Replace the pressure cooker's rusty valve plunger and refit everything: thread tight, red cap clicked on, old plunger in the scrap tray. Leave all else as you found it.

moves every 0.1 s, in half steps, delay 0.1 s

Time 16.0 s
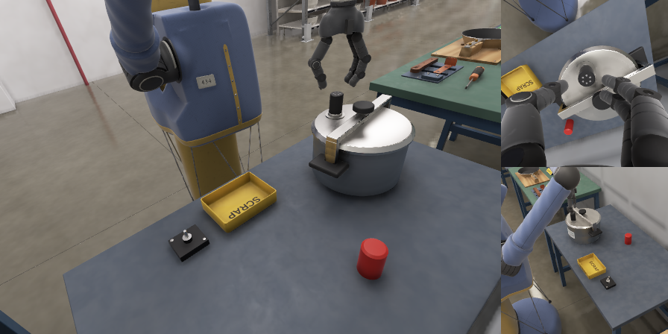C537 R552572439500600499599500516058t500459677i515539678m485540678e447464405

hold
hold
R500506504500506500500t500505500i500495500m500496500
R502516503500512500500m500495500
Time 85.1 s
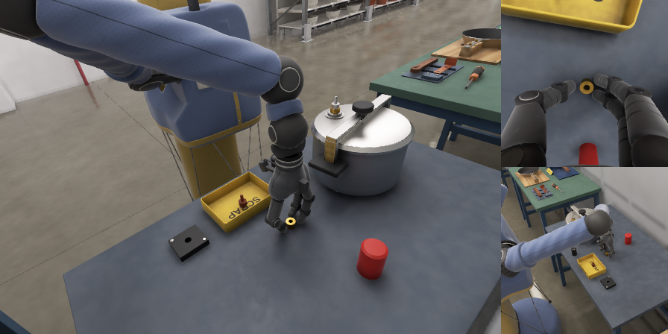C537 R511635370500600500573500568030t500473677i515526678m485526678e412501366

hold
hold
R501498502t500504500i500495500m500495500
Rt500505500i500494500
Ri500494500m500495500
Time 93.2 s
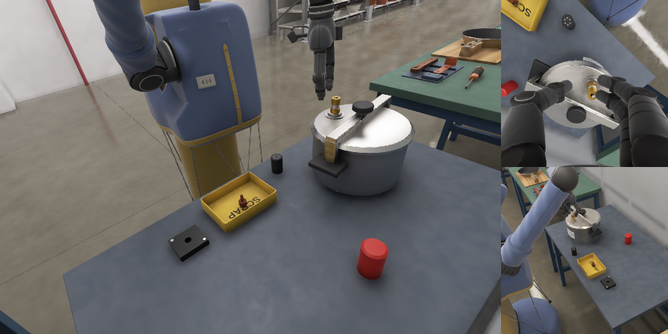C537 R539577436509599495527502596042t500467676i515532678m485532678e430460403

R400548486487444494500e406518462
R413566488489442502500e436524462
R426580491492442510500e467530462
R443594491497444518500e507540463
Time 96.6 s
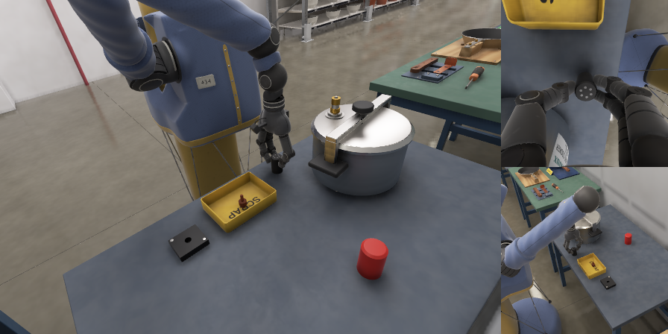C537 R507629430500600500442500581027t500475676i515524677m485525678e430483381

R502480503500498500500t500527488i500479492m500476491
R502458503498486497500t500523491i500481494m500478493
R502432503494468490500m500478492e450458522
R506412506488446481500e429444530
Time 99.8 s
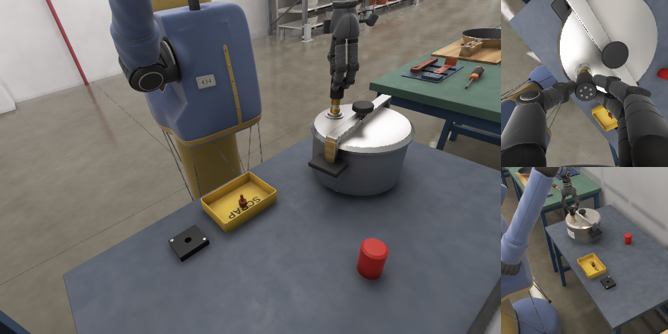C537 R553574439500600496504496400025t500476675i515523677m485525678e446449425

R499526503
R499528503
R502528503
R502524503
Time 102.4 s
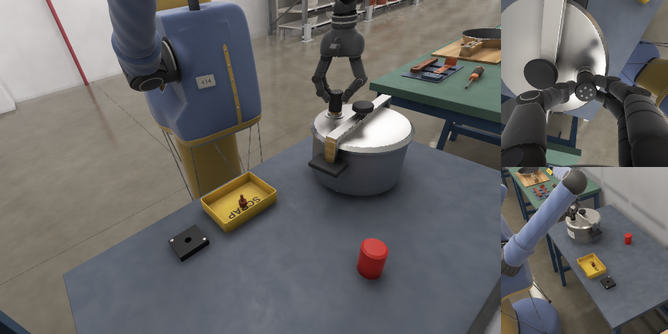C537 R553583438500600500422500562025t500476675i515523677m485524677e452473398

R498504501498600501500e508528479
R499504503498602501500
R498504504497600499500
R498504504497600499500e506528480
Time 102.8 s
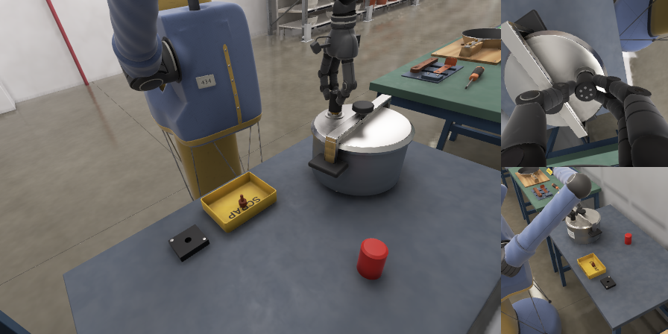C537 R552583438500600500483500599025t500476675i515523677m485524677e453479393

R498504504498600501500
R499504506498598501500e509524485
R500504504498594501500e501498502
R499502506498590501500e498488508
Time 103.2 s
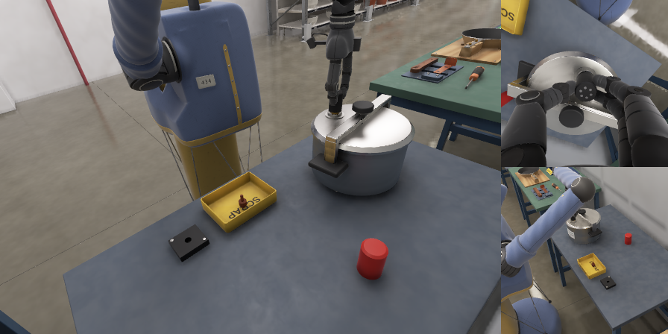C537 R552583438500600500552500585025t500476675i515523677m485524677e454484390

R499502506498592501500e503504501
R500502504500598500500
R500502504500588500500e504502500
R500502504499566503500e498468523
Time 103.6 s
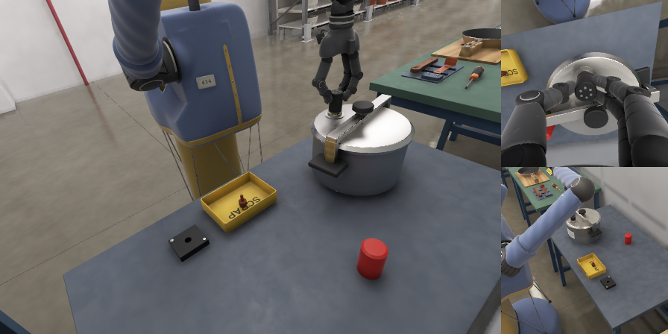C537 R552583439501600500594499533025t500476675i515522677m485524677e454484390

R500502504499540503500e497468525
R500502504500518500500
hold
hold
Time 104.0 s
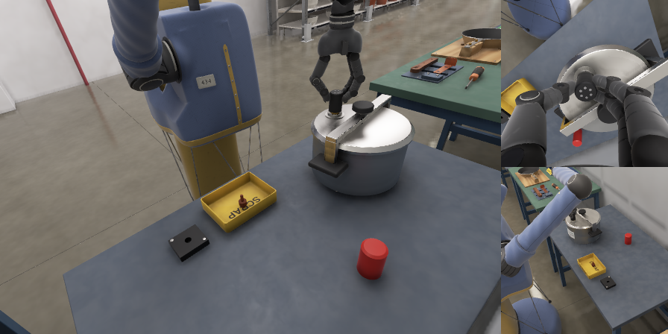C537 R552583439501600500600499501025t500476675i515522677m485524677e453479393

R501502502499500503500t500530486i500477491m500473489e504492510
R501500502t500514495i500489497m500487496e501482516
R503498501499498503500t500499500i500500501m500500501e498480515
R502498499500494500500t500499500i500502500m500502500e498482515
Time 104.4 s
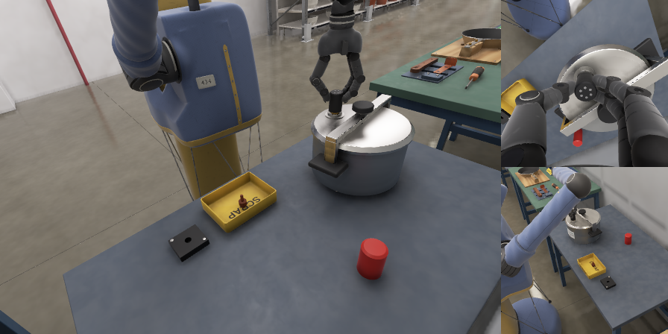C537 R552583439500600500600500501025t500475675i515522677m485524677e452477395

R502498499500484500500t500498500i500503500m500503500e496486512
R500498500500468500500t500498500i500503500m500504500
R501498502500440500500i500502500m500503500
R501498502500416500500e497478518
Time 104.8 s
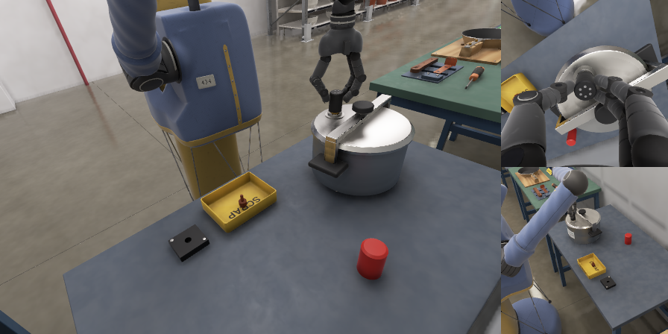C537 R552583439500600500599500513032t500472676i515526677m485527678e451474398

R502498503500406500500t500500499
R502496503500410500500t500499500i500502500
R501498502500410500500m500501500
R501498502500406500500
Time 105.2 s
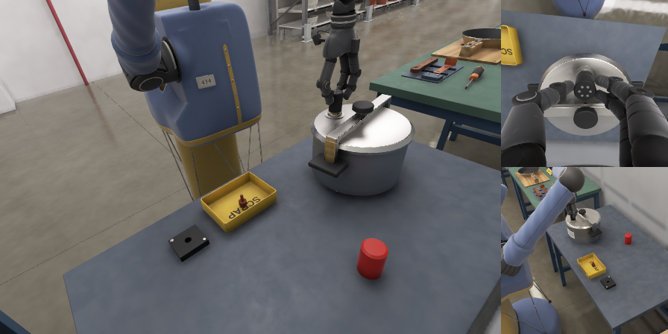C537 R552583439500600500572500570035t500470675i515527677m485529678e451469402

R501498502500404500500i500501500
R501498502500402500500t500499500i500502500
R501498502500398500500t500499501e495476526
R502498503500396500500i500501501
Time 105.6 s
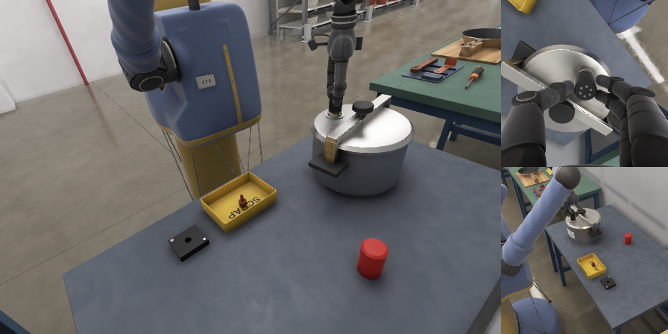C537 R552583438500600500509500600037t500470676i515529677m485530678e450465406

R503498505500396500500t500499501m500501501e496474531
R502498503502396499500t500499500
R502498503502396499500m500501500e495474534
R501498502499398498500
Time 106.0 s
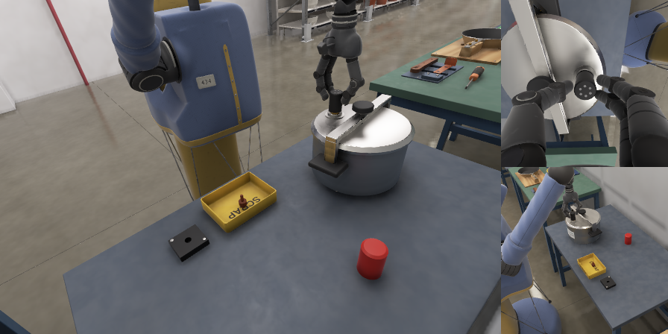C537 R553583439499600500437500578039t500468677i515530678m485531678e449459413

R500496504499398498500
R500498504500398500500e499476536
R502498503500396500500
R500498504500396500500e500476542
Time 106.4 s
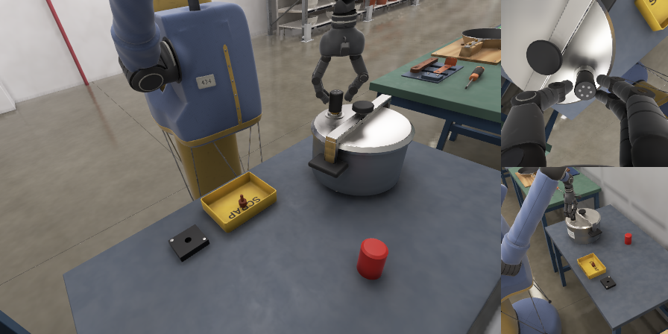C537 R553583439500600500401500513040t500468677i515530678m485531678e448453422

R500496504502398499500
R499498503502398499500e500476542
R499498503500398500500
R500498504500396500500
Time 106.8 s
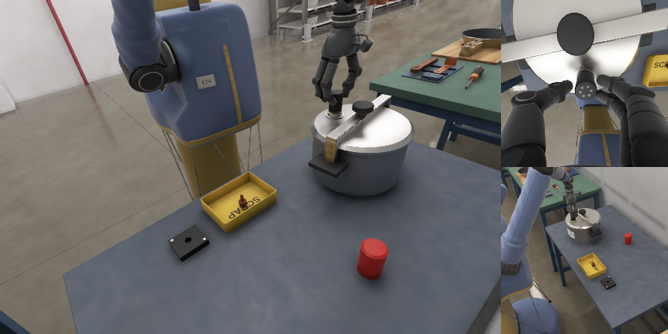C537 R553583439500600500419500441040t500468677i515530678m485531678e448447431

R500498504500396500500
R498498501500406500500
R498498501502424499500e499500498
R499498503502448499500e497512469
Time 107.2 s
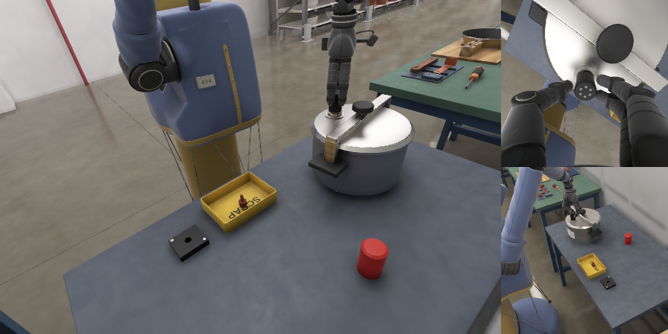C537 R553583439500600499480499402040t500468677i515530678m485531678e449443441

R501500502500476500500
hold
R500496504500500500500
hold
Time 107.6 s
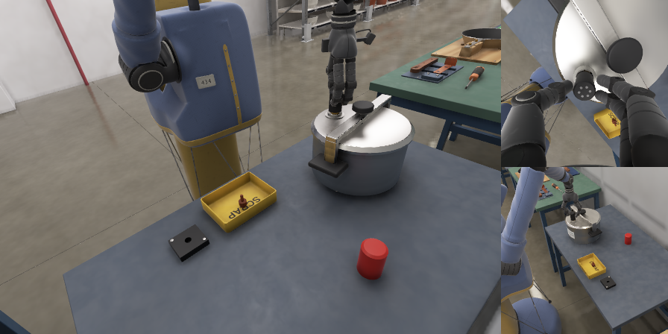C537 R553583439500600500504500400040t500468677i515530678m485531678e448444438

hold
hold
Rt500502500i500497500m500498500
Rt500511500i500494500m500490500
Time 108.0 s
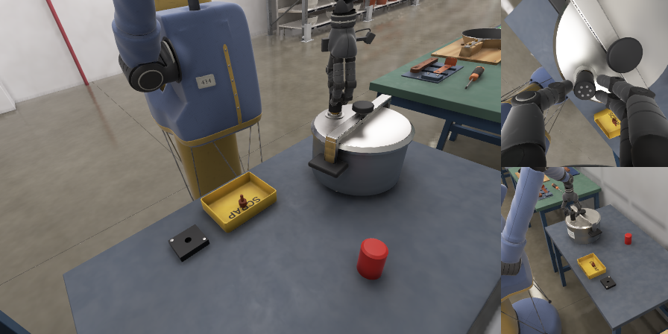C537 R553583439500600500504500400040t500468677i515530678m485531678e448444437

Rm500490500
Rt500505500i500494500m500495500
Ri500498500m500499500
R501500502t500513495i500491497m500491497
Rt500527489i500481493m500480493
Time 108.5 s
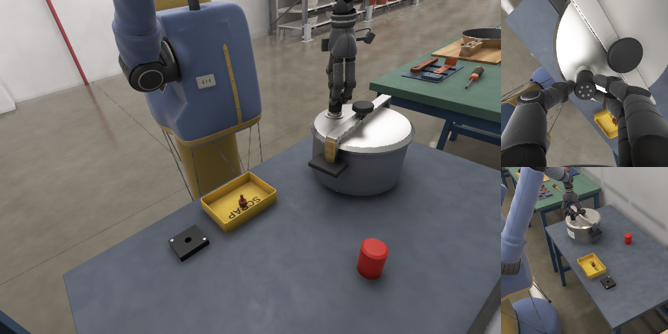C537 R553583439500600500504500400029t500473677i515525679m485525679e448444437

Rt500538481i500472488m500471488
Rt500538481i500472488m500471488
R501500502498512501500e502516466
R501502502498530501500t500537481e501528445
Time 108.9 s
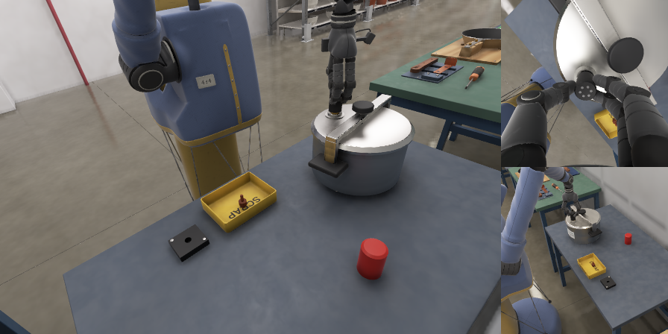C537 R553583439500600500504500400025t500475676i515523678m485523678e448444437

R501502502500560500500
R501502502500586500500
R501502502500600500500
R501502502498604501500e506528456
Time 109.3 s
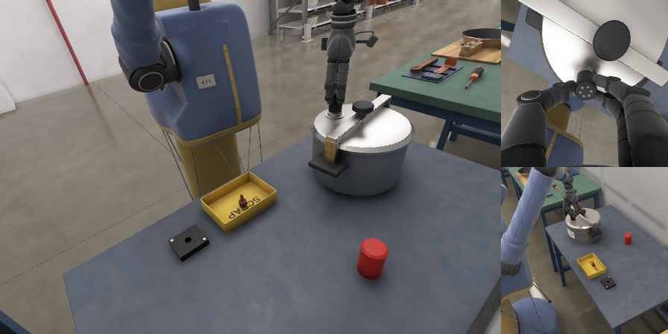C537 R553583439500600500456500410025t500475676i515523678m485523678e448450427

R501502502498606501500
R501502502498606501500e507528458
R500502500500604500500
R500502500500604500500e506530461
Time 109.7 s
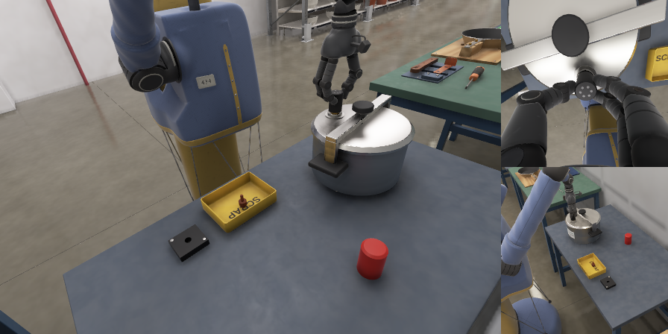C537 R553583439500600500406500466025t500476676i515523678m485523678e449455418

R501502502500604500500
R499502503498604501500
R499502503498604501500e510532466
R499502503498606501500
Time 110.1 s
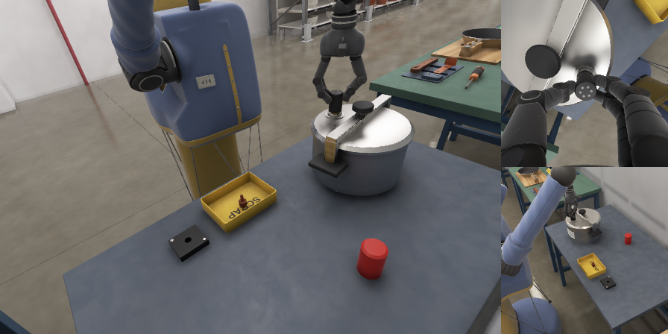C537 R553583438500600500408500540025t500476676i515523678m485523678e449461410

R499500503500602500500e509530469
R499502503500598500500
R500500504498592501500e507520481
R500500504498592501500e505514490
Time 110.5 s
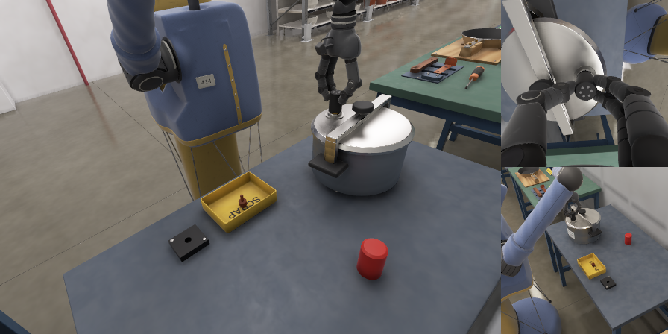C537 R553583438500600500459500591025t500476676i515523678m485523678e450467403

R500500504498594501500
R500500504500598500500e507526477
R500500504500598500500
R500500504498600501500i500472488m500470487e510528478
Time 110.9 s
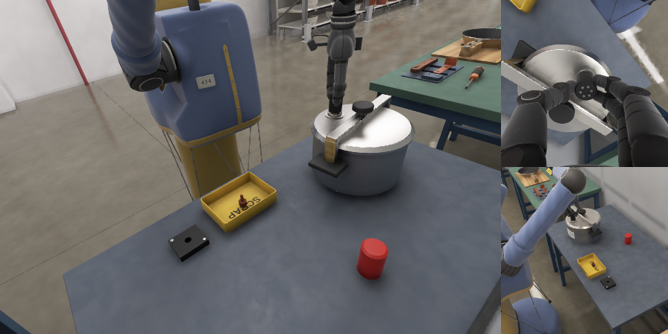C537 R552583438500600500527500596025t500476676i515523678m485523678e451471400

R500500504498598501500
R501500506500598500500e511528479
R502500503500600500500
R502500503498598501500e509524485
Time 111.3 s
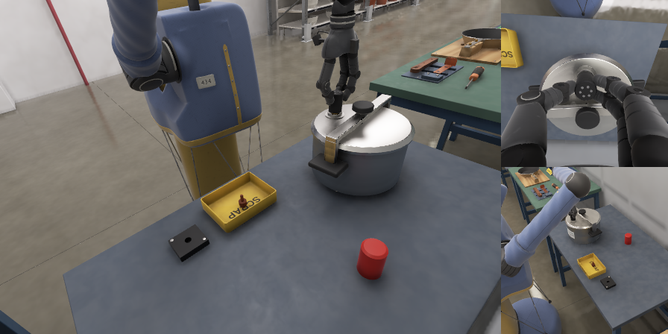C537 R552583438500600500579500561025t500476676i515523678m485523678e452477395

R502500503498584501500e502498503
R502500503500562500500e495472522
R502500503500534500500
Re498490508
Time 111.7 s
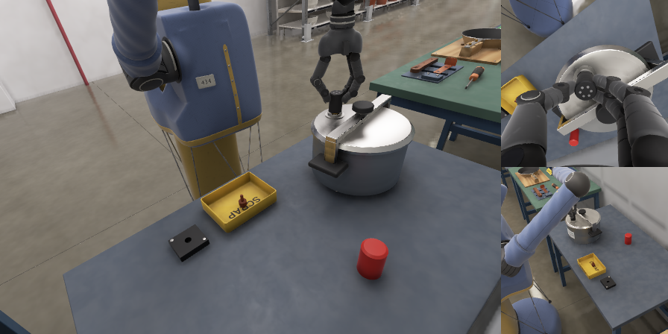C537 R552584439500600500600500503025t500476676i515523678m485523678e452476396

R504500502500502500500
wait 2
Rt500530486i500477491m500476490
R501500502500498500500t500512496i500491497m500491497
Rt500499500i500501500m500501500
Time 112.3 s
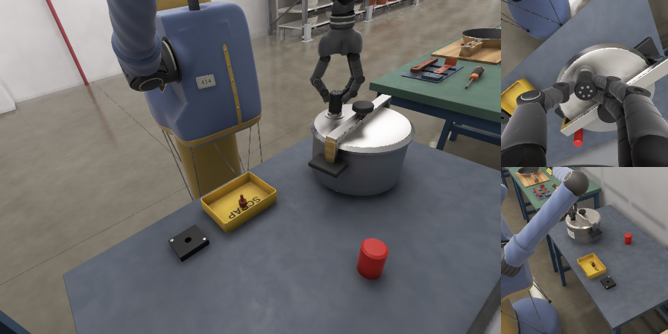C537 R552584439500600500600500500025t500475676i515523678m485523678e452475397

R501500502500494500500t500498500i500502500m500502500
R501500502498482501500t500497500i500503500m500503500
R501500502498466501500t500497500i500504500m500504500
R502498503500438500500t500496500i500505500m500505500
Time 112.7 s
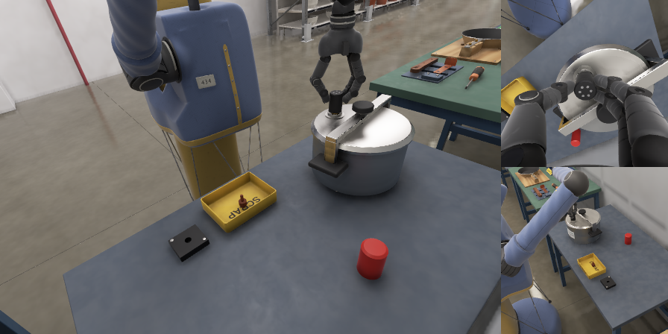C537 R552584439500600500600500506031t500472677i515526678m485525678e452474397

R502498503500416500500t500496500e494478518
R501498502500404500500t500498500
R501498502500402500500e494474525
R501498502500400500500
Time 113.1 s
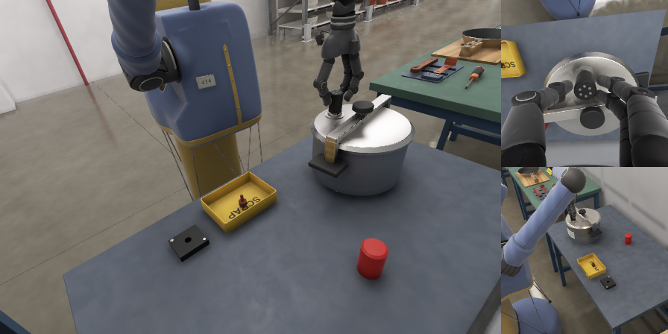C537 R552584438500600500582500558040t500468677i515530678m485530678e451470401

R501496502500402500500e493474528
R501496502500400500500
R502498503500398500500e496474528
R502498503500396500500
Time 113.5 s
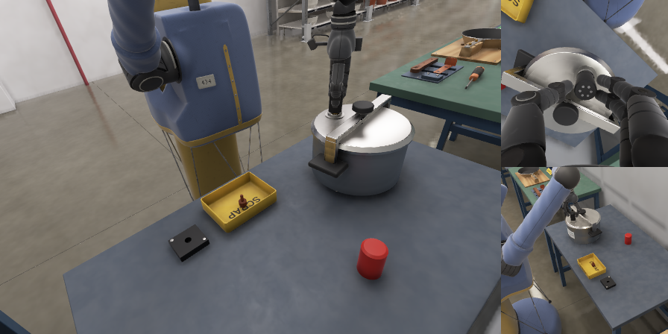C537 R553584438500600500522500598040t500468677i515531678m485530678e450464407

R502498503500398500500e497472533
R501498502500398500500
R501498502500396500500e497472537
R502498503502398499500
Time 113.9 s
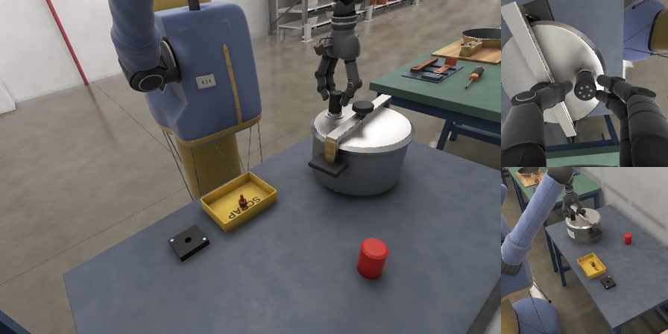C537 R553584438500600500448500585040t500468677i515531678m485530678e449458414

R502496503500398500500e499476536
R500498504500396500500
R500498504500396500500e500474542
R499498503502396499500
